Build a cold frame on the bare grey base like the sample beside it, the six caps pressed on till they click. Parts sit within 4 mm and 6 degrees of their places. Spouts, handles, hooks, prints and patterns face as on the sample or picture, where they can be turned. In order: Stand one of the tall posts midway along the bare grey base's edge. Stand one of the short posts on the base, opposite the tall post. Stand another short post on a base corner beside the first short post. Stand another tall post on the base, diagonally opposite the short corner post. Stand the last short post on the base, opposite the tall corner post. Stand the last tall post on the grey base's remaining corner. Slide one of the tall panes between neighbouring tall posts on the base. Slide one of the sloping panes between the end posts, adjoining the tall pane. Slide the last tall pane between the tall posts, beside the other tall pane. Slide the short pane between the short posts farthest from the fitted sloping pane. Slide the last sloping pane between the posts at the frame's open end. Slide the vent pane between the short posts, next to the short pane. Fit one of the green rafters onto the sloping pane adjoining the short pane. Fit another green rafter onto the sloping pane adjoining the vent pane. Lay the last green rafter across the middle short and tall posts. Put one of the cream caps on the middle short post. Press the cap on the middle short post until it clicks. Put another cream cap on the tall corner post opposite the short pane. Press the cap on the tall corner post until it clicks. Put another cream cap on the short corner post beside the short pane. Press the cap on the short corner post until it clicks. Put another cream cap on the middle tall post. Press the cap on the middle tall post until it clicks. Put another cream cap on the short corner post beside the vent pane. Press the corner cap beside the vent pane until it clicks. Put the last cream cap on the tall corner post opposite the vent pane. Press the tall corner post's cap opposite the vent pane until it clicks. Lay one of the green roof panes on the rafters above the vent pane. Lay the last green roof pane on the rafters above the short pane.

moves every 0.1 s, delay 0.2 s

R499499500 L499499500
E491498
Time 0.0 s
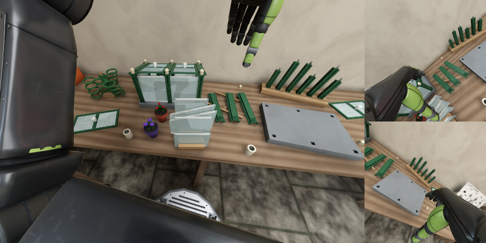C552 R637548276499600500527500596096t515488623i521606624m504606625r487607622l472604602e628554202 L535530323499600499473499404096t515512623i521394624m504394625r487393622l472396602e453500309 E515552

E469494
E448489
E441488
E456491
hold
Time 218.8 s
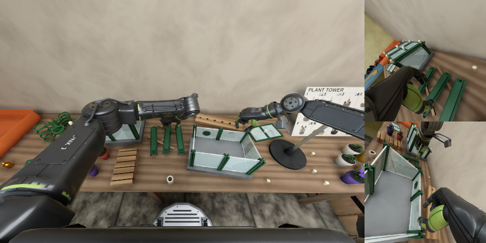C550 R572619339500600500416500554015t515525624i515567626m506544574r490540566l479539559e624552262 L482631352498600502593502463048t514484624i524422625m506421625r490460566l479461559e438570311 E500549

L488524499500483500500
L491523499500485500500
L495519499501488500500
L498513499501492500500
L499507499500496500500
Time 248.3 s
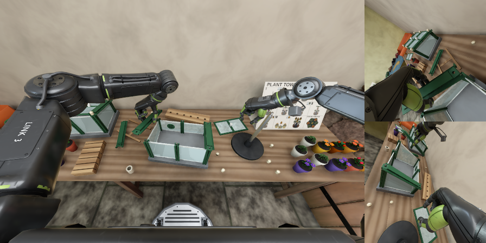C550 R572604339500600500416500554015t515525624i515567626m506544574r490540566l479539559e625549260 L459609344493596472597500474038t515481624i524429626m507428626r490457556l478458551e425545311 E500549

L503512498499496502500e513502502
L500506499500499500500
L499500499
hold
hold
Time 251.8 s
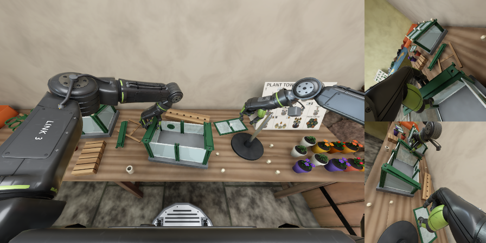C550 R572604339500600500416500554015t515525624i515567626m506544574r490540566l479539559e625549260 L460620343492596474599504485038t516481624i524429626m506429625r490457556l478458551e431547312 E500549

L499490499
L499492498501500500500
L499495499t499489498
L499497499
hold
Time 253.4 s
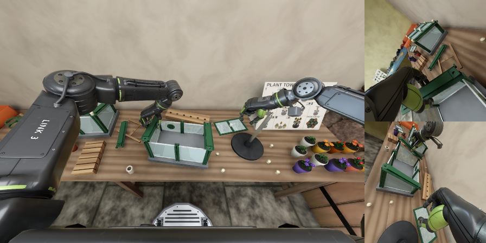C550 R572604339500600500416500554015t515525624i515567626m506544574r490540566l479539559e625549260 L461618344493597475599503485038t515481624i524429626m506429625r490457556l478458551e430546311 E500549

L499503499499500500500
L499501499
hold
hold
hold
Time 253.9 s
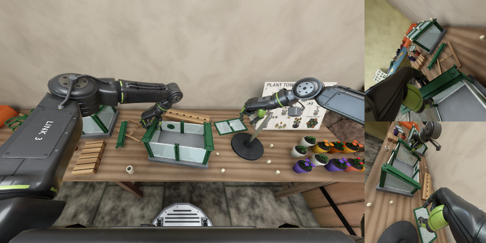C550 R572604339500600500416500554015t515525624i515567626m506544574r490540566l479539559e625549260 L461621344493596474599503485038t515481624i524429626m506429625r490457556l478458551e431548312 E500549

hold
L499500499499500500500
L499502499
L500503499499501500500
L500502499
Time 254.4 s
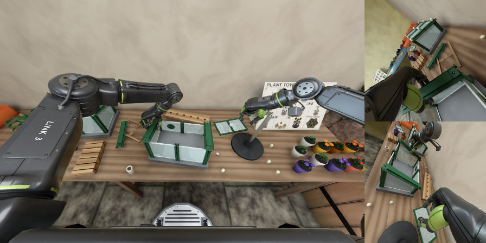C550 R572604339500600500416500554015t515525624i515567626m506544574r490540566l479539559e625549260 L461621344493596473599503485038t515481624i524429626m506429625r490457556l478458551e431548312 E500549

L500501498500501500500
hold
hold
L499499499
Lt500491499i500505499m500504499
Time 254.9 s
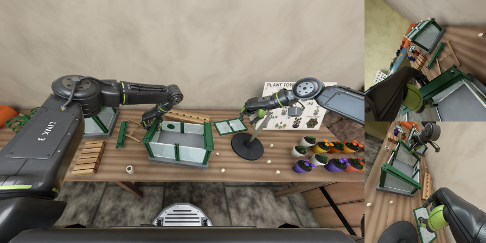C550 R572604339500600500416500554015t515525624i515567626m506544574r490540566l479539559e625549260 L461623343492596473599503483038t515481624i524429626m506429625r490457556l478458551e431549312 E500549

Lt500497500i500502500m500501500
Lt500501500i500499500m500499500
L499500499t500503500i500496500m500497500
Lt500505500i500495500m500495500
Lt500507500i500492500m500492500r500502504l500502504
Lt500503500m500494500r500501504l500501503
Li500497500r500502507l501502506
Ll500501503
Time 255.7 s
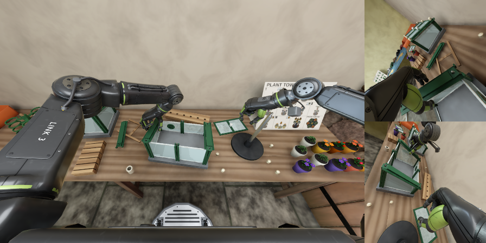C550 R572604339500600500416500554015t515525624i515567626m506544574r490540566l479539559e625549260 L461623343492596473599503483053t515488624i524420626m506420625r490458559l478460553e431549312 E500549

Lr500500504
Lt500499500r500500502l500500502
Lr500500502
hold
Lr500500502l500500502
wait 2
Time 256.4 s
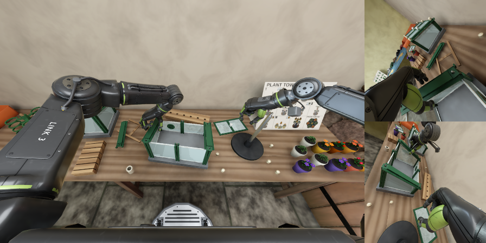C550 R572604339500600500416500554015t515525624i515567626m506544574r490540566l479539559e625549260 L461623343492596473599503483052t515487624i524420626m506420625r490459566l478461559e431549312 E500549

L498499499
Ll501500500
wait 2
L499493499
L499486499
L497479499501499500500
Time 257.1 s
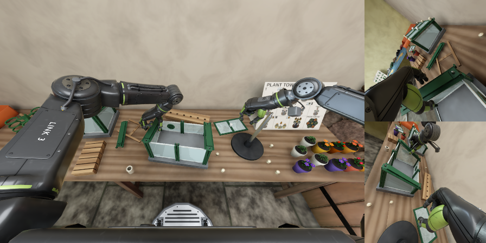C550 R572604339500600500416500554015t515525624i515567626m506544574r490540566l479539559e625549260 L461622344492596473599503483052t515487624i524420626m506420625r490459566l479461559e431548312 E500549

L493475500502498500500e496478497
L481479503504496500500e494472496
L469487507505495501500e489475494
L460498510505494500500e481486493
L454507512505495500500
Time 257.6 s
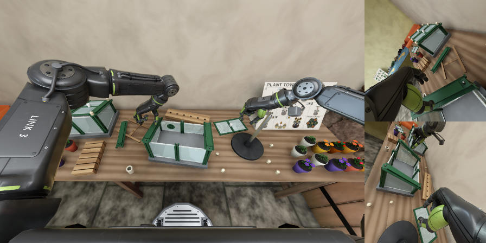C550 R572604339500600500416500554015t515525624i515567626m506544574r490540566l479539559e625549260 L453612346493597478599505489052t515487624i524420626m506420625r490459566l479461559e426537310 E500549

L452513512505495500500
L453516512505495500500
L455516512505495500500
L455517512505496500500
L455519512505496500500
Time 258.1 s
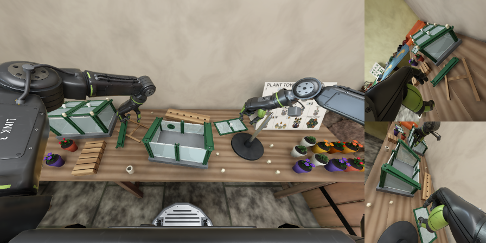C550 R572604339500600500416500554015t515525624i515567626m506544574r490540566l479539559e625549260 L429619354495599486600505499052t515487624i524420626m506420625r490459566l479461559e413540306 E500549

L457523511505495500500
L461528509505494500500e488526496
L467533508506495500500e491529497
L476536505506495500500
L485535502505496500500
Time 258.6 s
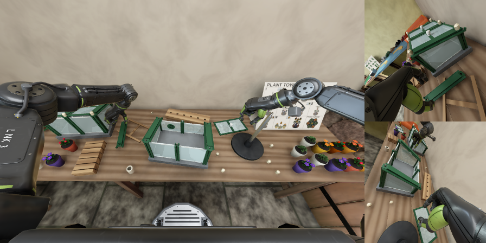C550 R572604339500600500416500554015t515525624i515567626m506544574r490540566l479539559e626549260 L407634361497600495599504509052t515487624i524420626m506420625r490459566l479461559e405551304 E500549

L493526501503497500500
L498516500502498500500
L500507499
hold
hold
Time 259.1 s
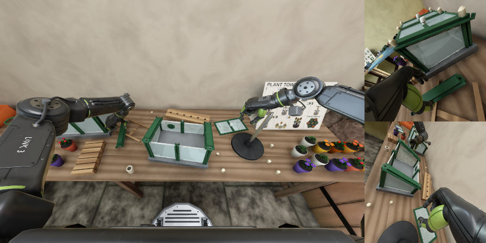C550 R572604339500600500416500554015t515525624i515567626m506544574r490540566l479539559e625548260 L403647362497600499599503515052t515487624i524420626m506420625r490459566l479461559e406560304 E500549

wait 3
L501498500
hold
L500499499
hold
hold
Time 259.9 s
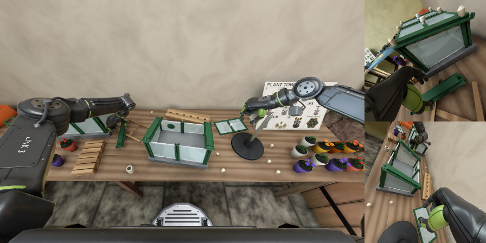C550 R572604339500600500416500554015t515525624i515567626m506544574r490540566l479539559e625549260 L403646362497600500599503515052t515487624i524420626m506420625r490459566l479461559e407559304 E500549

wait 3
L500503499500500499500
L500509499
L500514499
L499516499
L499515499
L500513498
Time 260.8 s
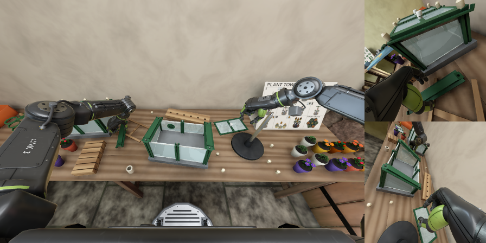C550 R572604339500600500416500554015t515525624i515567626m506544574r490540566l479539559e625548260 L403652362498600499599502515052t515487624i524420626m506420625r490459566l479461559e408564304 E500549

L500510499
L499507499
L499503499
hold
hold
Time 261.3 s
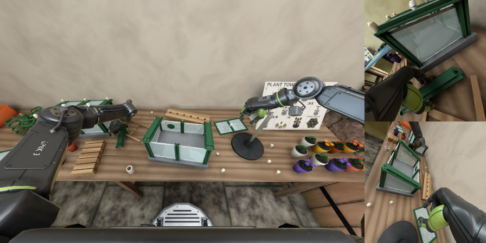C550 R572604339500600500416500554015t515525624i515567626m506544574r490540566l479539559e625548260 L403657362498600499599502515052t515487624i524420626m506420625r490459566l479461559e410568304 E500549

hold
Lt500495500i500505500m501505500
hold
Lt500495500i500505500m500505500
Lt500496500i500506500m500505500
Lt500496500i500506500m500505500
Lt501500500i500501500m500505500
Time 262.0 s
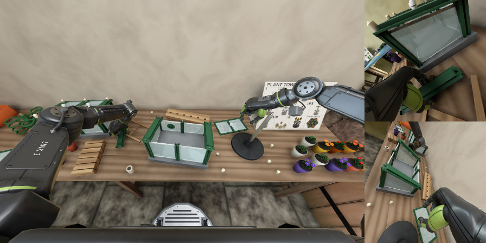C550 R572604339500600500416500554015t515525624i515567626m506544574r490540566l479539559e625548260 L403658362498600500599502515042t515482624i524425626m506425625r490459566l479461559e410568304 E500549

Lt500498499i500503499m500501499
Lt500493499i499504499m500502499r500500498l500500499
L500499499t500488498i499506498m500504498r500500497l500500497
Lt501487498i499506499
Li500507499m500505499r500500497
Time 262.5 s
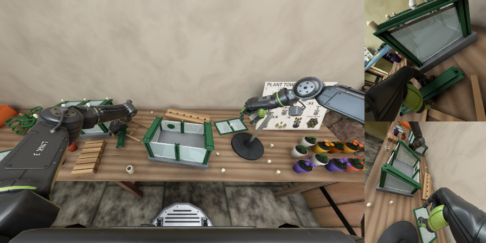C550 R572604339500600500416500554015t515525624i515567626m506544574r490540566l479539559e626548260 L403658362498600500599502515039t515481624i524428626m506427625r490459566l479461559e410568304 E500549

Lr500500497l501499498
Ll501499498
Lr500500497l501499498
Ll500500498
Lr500500497l500500498
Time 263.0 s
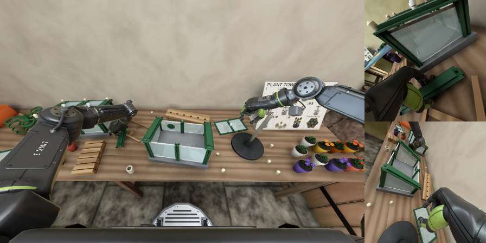C550 R572604339500600500416500554015t515525624i515567626m506544574r490540566l479539559e625548260 L403658362498600500599502515038t515481624i524428626m507428625r490459560l479459554e410568304 E500549

hold
Lr499499497l500500498
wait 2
L500493499r500499499l500499499
L500487499e498490500
L499482499500502500500e496486501
L499480499499505500500
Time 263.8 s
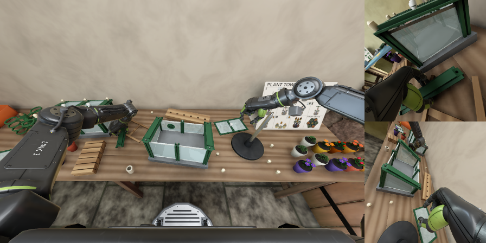C550 R572604339500600500416500554015t515525624i515567626m506544574r490540566l479539559e626548260 L404656362498600500599502514038t515481624i524428626m507428625r490458556l478459551e410566304 E500549

L501478498498510500500
L503475498498515500500
L505475497498517499500e481487491
L508475497498518499500e483487491
L510476497499518499500
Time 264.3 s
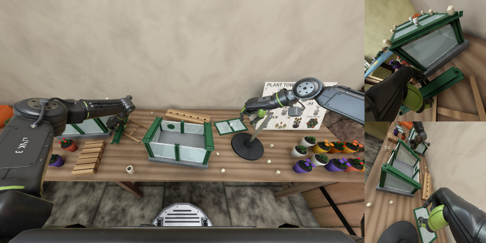C550 R572604339500600500416500554015t515525624i515567626m506544574r490540566l479539559e626549260 L404645361498600497600502496038t515481624i524428626m507428625r490458556l478458551e402557301 E500549

L512477497499518499500
L514479496498519499500
L516480495498519499500
L518481495498518499500
L520482494498518499500
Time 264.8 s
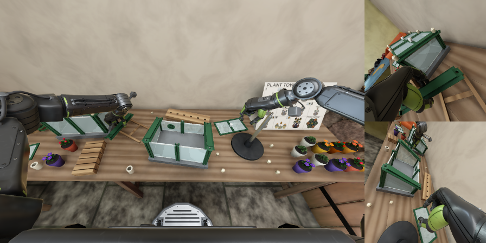C550 R572604339500600500416500554015t515525624i515567626m506544574r490540566l479539559e626549260 L411633360498600495592500462038t515481624i524428626m507428625r490458556l478458551e394548297 E500549

L522483494498518499500e497486496
L523484494498518498500
L523484494498518498500
L524484493498518498500
L524485493498518498500
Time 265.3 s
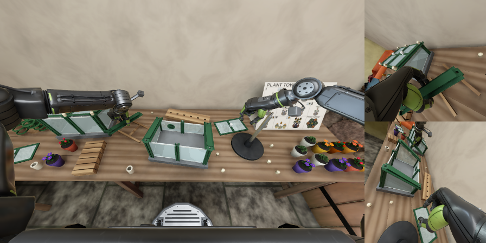C550 R572604339500600500416500554015t515525624i515567626m506544574r490540566l479539559e625549260 L423625357498600491574496432038t515481624i524428626m507428625r490458556l478458551e392542294 E500549

L524485494498518498500
L524485493498518498500e501491499
L525485493498518498500e500490498
L525485493498518498500e501492499
L524485494498518497500e501493499
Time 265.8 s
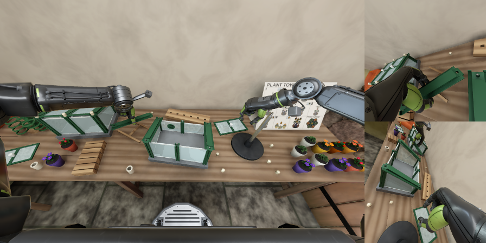C550 R572604339500600500416500554015t515525624i515567626m506544574r490540566l479539559e626549260 L436617353498599488546491412038t515481624i524428626m507428625r490458556l478458551e391538293 E500549

L524485494498518497500
L524485493498518497500
L524485493498518497500
L524485493498518497500
L524484493498518497500
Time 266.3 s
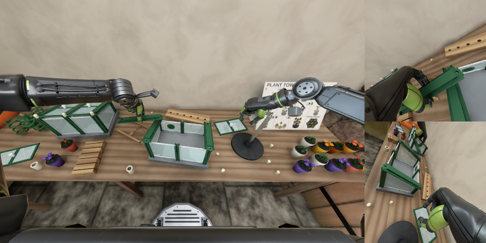C550 R572604339500600500416500554015t515525624i515567626m506544574r490540566l479539559e625549260 L450609350498599485512485402038t515481624i524428626m507428625r490458556l478458551e392534292 E500549

L524484493498518497500
L524485494499518497500e506494503
L524485494499518496500
L524485493498518496500
L524485493498518496500
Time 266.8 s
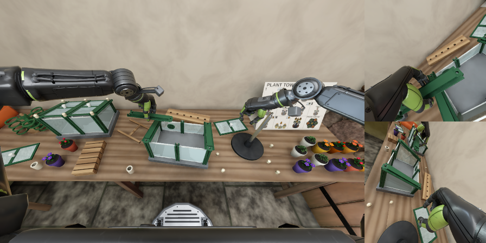C550 R572604339500600500416500554015t515525624i515567626m506544574r490540566l479539559e625549260 L464602347497598483477482404038t515481624i524428626m507428625r490458556l478458551e394532294 E500549

L523485493498518496500
L523486493498518496500
L523487493498518496500
L522488494498517496500
L520491494498517496500
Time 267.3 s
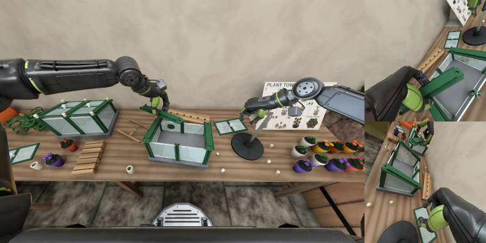C550 R572604339500600500416500554015t515525624i515567626m506544574r490540566l479539559e625549260 L477594343498598479444482419038t515481624i524428626m507428625r490458556l478458551e398532297 E500549

L518494494498518496500e511507509
L516497495498518496500e511508509
L515500496498518495500e511511509
L513504495498518495500e510515509
L511506496499518495500
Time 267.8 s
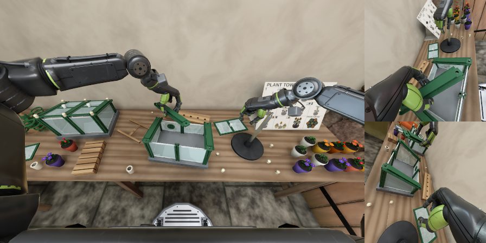C550 R572604339500600500416500554015t515525624i515567626m506544574r490540566l479539559e625549260 L488591340497597476419484443038t515481624i524428626m507428625r490458556l478458551e404537301 E500549

L509509497499517495500
L508512497498517495500
L507515497498518495500t502488498m499505498r500499499
L504518497498518495500
L502522498498517495500
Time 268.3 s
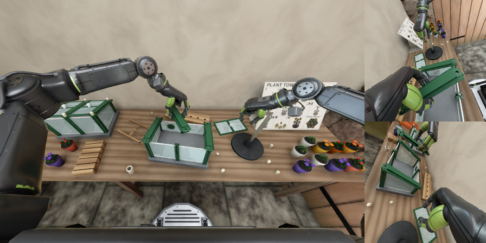C550 R572604339500600500416500554015t515525624i515567626m506544574r490540566l479539559e625549260 L494597339498596473404491474038t515481624i524428626m507428625r490458556l478458551e410548306 E500549

L501524499499517495500
L500524499499516495500
L499522498499515496500e515517504
L499516499499511497500e513511503
L499509499499507498500
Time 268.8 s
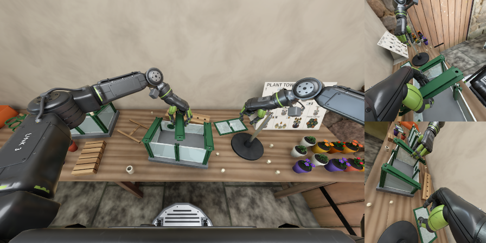C550 R572604339500600500416500554015t515525624i515567626m506544574r490540566l479539559e625549260 L496610338498595470400500506038t516481624i524428626m506428625r490457556l478458551e417560308 E500549

L499503499500503499500
hold
hold
hold
hold
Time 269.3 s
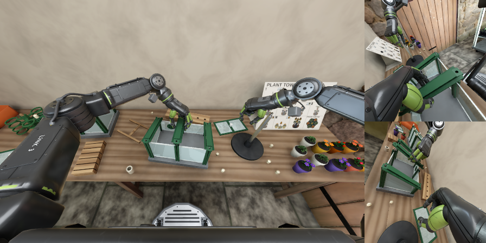C550 R572604339500600500416500554015t515525624i515567626m506544574r490540566l479539559e625549260 L496614338498595470401502515038t516481624i524428626m506428625r490457556l478458551e419562309 E500549

L498499499
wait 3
L499498499
hold
hold
L500500499498501501500
L500503500496501501500
L501506500496501501500
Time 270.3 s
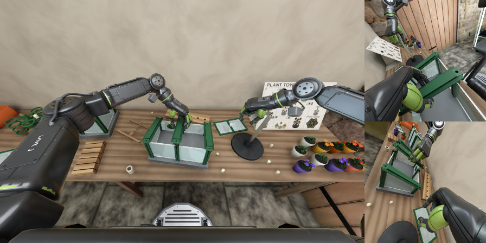C550 R572604339500600500416500554015t515525624i515567626m506544574r490540566l479539559e625549260 L496614338498595469401502515038t516481624i524428626m506428625r490457556l478458551e420562309 E500549

L500506500496502501500t500488498m500504499
L499506500
L499506499500500500500
L499505499
L499505499501500500500
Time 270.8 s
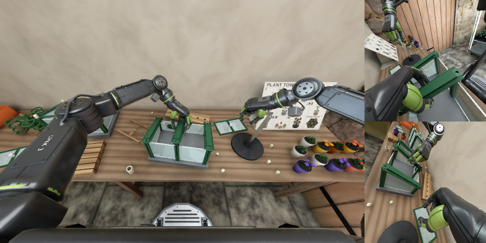C550 R572604339500600500416500554015t515525624i515567626m506544574r490540566l479539559e625549260 L496618339495593463401501517038t515481624i524428626m506428625r490457556l478458551e424565309 E500549

L499505499
L499507499
hold
Lt501492499i499507499m500505499
Li499507499m500505500
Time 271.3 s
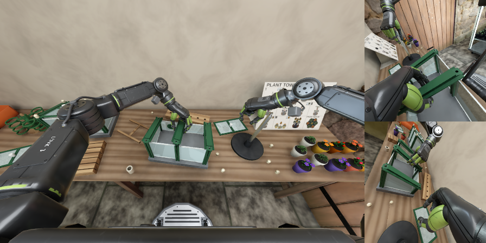C550 R572604339500600500416500554015t515525624i515567626m506544574r490540566l479539559e625549260 L496621339495593464401501517027t515473623i524432625m506431624r490457556l478458551e424566309 E500549

Li499508498m500505499
Lt500495499i499505499m500504499
Lt499500500i500501500m500501500r500500501
Lt500500501m500501501r500500502l500500501
L498497499t500499500i500502500m500502500l500500502
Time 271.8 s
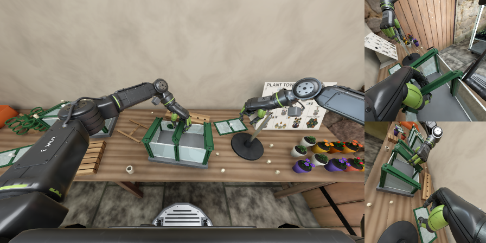C550 R572604339500600500416500554015t515525624i515567626m506544574r490540566l479539559e625549260 L496621339495593464401501517015t516467622i523438624m506437623r490457556l478458551e424566309 E500549

L499495499t500497500i500504500m500503500
L499492499t500495499i500505499m500504499l501500500
L499490498t500494499i500505499m500504499r500500499
L499489498t500494499i499505499m500504499
L499489499l500500499
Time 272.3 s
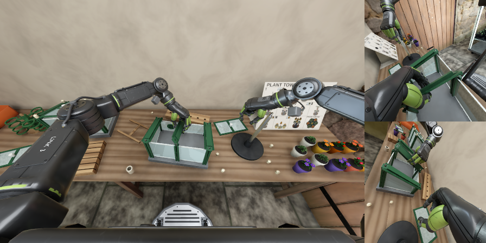C550 R572604339500600500416500554015t515525624i515567626m506544574r490540566l479539559e625549260 L496619339495593464401501517011t516465623i523440624m506439624r490457558l478458552e424565309 E500549

L499490499i500503499m500504499
L499491499t501497499i500504499r499500499
L499493499t501496499m500504499
Le502496501
hold
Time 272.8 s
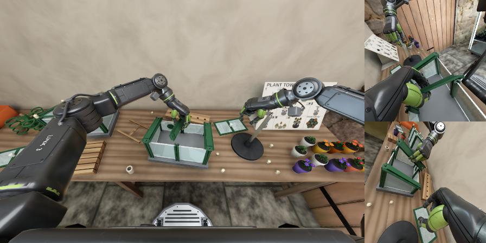C550 R572604339500600500416500554015t515525624i515567626m506544574r490540566l479539559e625549260 L496614339495593464401501517005t516462622i523443624m506441624r490457556l478458551e423563310 E500549

Lt501495499
Li499504499
hold
Lm500504499
hold
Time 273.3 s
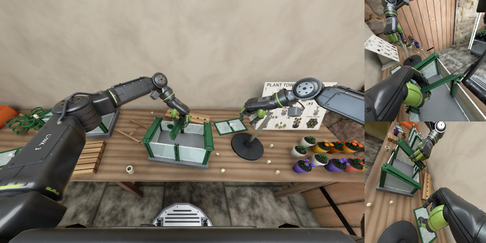C550 R572604339500600500416500554015t515525624i515567626m506544574r490540566l479539559e625549260 L496614339495593464401501517005t516462623i523443625m506442624r489457556l478458551e423563310 E500549

Lt500494499i500505499
hold
hold
L499497499t501493498i499506498m499505498
L497493499501500499500
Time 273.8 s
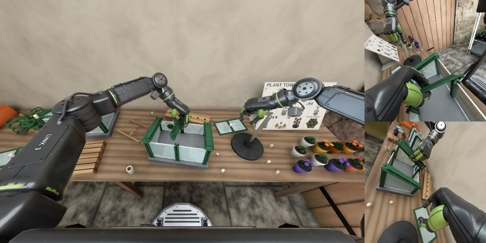C550 R572604339500600500416500554015t515525624i515567626m506544574r490540566l479539559e625549260 L496614339495593464401501517005t515462623i524443625m507442625r489457556l478458551e423563310 E500549

L492488499502501498500
L480485501503502496500
L467484502505502495500
L457487503505502495500e468496488
L451491504505502494500e469496488
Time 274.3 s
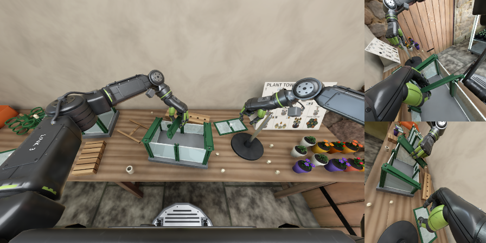C550 R572604339500600500416500554015t515525624i515567626m506544574r490540566l479539559e625549260 L490610340498595468402505519005t515462623i524444625m506442625r489457556l478458551e415561307 E500549

L450494505505503494500
L450496505505503495500
L450497505505503495500
L449498505505503495500
L450503504506503495500e482501487
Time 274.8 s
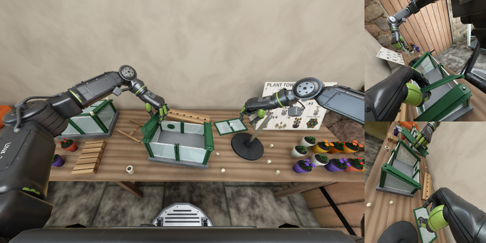C550 R572604339500600500416500554015t515525624i515567626m506544574r490540566l479539559e625549260 L465606343507597477404513524005t516462623i524444625m506442625r489457556l478458551e399561299 E500549

L452508504506503495500e485502487
L461516503506503495500e491507492
L472523501506503495500
L485521500504502497500
L494514500502501499500
